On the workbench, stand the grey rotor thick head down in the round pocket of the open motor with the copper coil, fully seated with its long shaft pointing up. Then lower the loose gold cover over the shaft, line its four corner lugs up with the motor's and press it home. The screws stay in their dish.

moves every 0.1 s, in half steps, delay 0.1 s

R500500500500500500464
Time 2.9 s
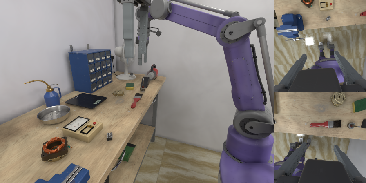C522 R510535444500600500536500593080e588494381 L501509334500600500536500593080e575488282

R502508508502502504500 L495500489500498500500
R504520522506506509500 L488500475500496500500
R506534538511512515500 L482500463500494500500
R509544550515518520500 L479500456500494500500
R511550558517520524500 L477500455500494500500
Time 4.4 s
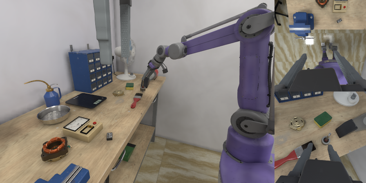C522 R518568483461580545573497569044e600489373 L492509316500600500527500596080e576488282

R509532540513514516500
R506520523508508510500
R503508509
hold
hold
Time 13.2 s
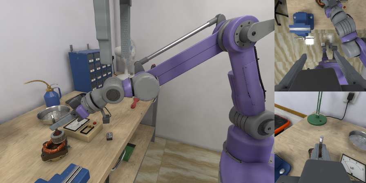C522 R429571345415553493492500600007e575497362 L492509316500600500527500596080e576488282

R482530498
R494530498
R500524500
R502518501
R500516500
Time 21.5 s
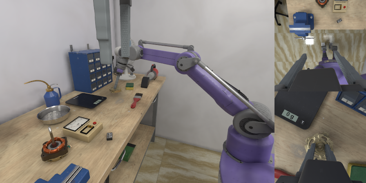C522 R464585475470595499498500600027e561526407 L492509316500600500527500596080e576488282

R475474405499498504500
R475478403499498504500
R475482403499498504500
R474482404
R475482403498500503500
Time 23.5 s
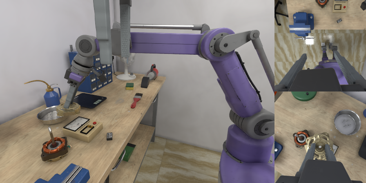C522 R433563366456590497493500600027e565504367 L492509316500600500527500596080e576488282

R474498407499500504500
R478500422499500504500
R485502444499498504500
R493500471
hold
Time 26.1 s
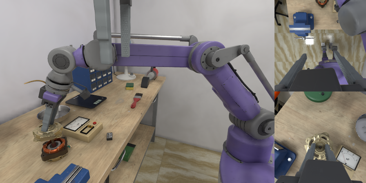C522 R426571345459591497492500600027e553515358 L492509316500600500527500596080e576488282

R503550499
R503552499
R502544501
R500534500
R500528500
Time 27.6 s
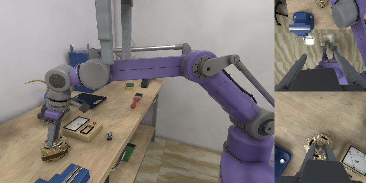C522 R426587345469595498492500600027e549520358 L492509316500600500527500596080e576488282

R500492500
R500490500
hold
hold
hold
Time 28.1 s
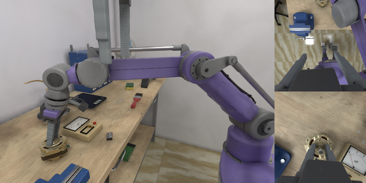C522 R426587345470595498492500600027e548521358 L492509316500600500527500596080e576488283

R500500500
R502504501500500500523
R503502499
hold
hold
R499498502
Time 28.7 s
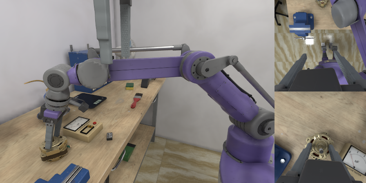C522 R427587345470595498492500600050e548521358 L492509316500600500527500596080e576488282

R499478502
R500454500
R501434498
R506420499500500500530
R525420503
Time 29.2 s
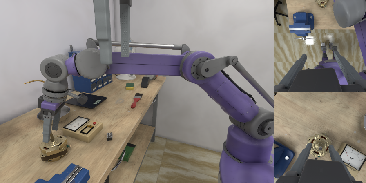C522 R426578345471596498492500600050e548521357 L492509316500600500527500596080e576488282

R547426506
R552442506
R543460505
R523480501
hold
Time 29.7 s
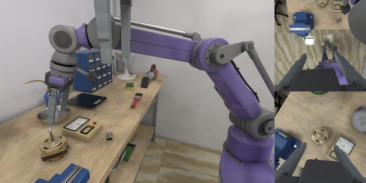C522 R437560346470595498492500600080e557510359 L492509316500600500527500596080e576488282

hold
hold
hold
R500500500
hold
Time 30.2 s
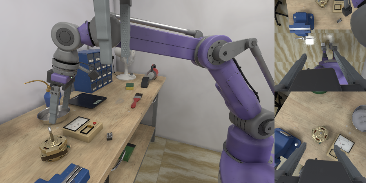C522 R438559346470596498492500600080e558510359 L492509316500600500527500596080e576488282

hold
hold
hold
hold
hold
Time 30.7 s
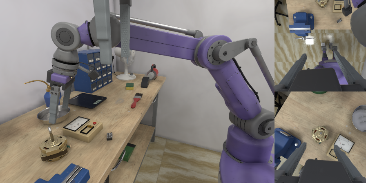C522 R438559346470596498492500600080e558510359 L492509316500600500527500596080e576488282

done
